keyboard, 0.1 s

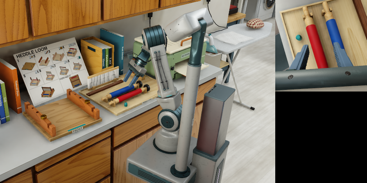R -12 898 1775, -48 86 -17, -52 -12 84, 50. Base. Camera 1017, 2 47 88, 100 -5 0

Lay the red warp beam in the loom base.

> d10 f8 w6 q4 j2
